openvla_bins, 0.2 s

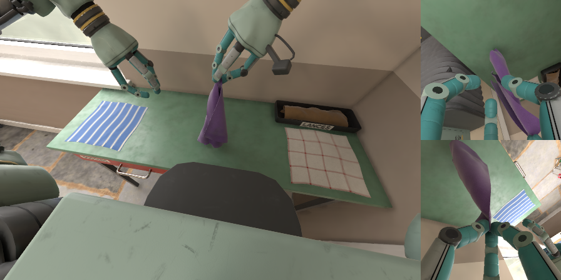R 22 -154 337, -51 40 76, -86 -21 -47, 0, tips 0 -10 148, 4 4 149, -6 4 148. L -166 -147 398, 43 56 70, 18 -82 55, 32, tips 0 24 147, 21 -12 147, -21 -12 147. Base. Head 10 56. Camera 1243, 0 -56 -83

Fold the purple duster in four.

133 120 128 127 132 128 88 128 128 128 128 128 128 128 128 128 140 133 145 122 152 111 58 128 128 128 128 128 128 128 128 128 128 128 128 128 128
